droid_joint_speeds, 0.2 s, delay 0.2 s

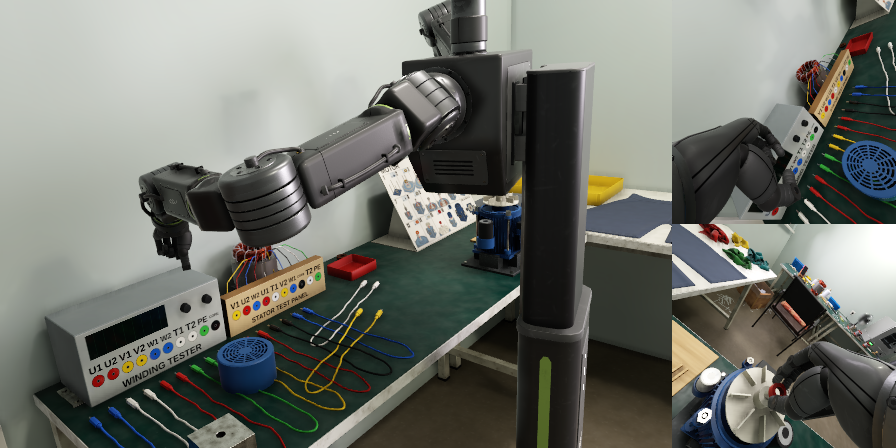R joints -45 142 -55 113 165 -38 143, 112 -530 243, 0 0 -100, -97 25 0, 13, tips 13 25 105, 21 50 105, 6 52 105, -9 36 47, -19 35 42. L joints 45 73 -52 103 88 -51 -19, 503 321 267, 0 0 -100, -76 66 0, 10, tips 14 -23 90, 15 -56 92, 6 -36 63, -9 -34 55, -18 -33 50. Torso joints 814. Base. Camera -230 1015 627, 48 -83 -29, -88 -48 -8

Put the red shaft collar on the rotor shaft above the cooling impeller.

[-0.07, -0.17, 0.13, -0.06, -0.18, 0.07, 0.21, 1.00, 0.000, 0.000, 0.000, 0.000, 0.000, 0.000, 0.000, 0.000, 0.000, 0.000, 0.000, 0.000, 0.000, 0.000, 0.000, 0.00, 0.00, 0.00, -0.01, 0.00, 0.00, 0.00, 0.87, 0.000, 0.000, 0.000, 0.000, 0.000, 0.000, 0.000, 0.000, 0.000, 0.000, 0.000, 0.000, 0.000, 0.000, 0.000, 0.003, 0.000, 0.000, 0.00]
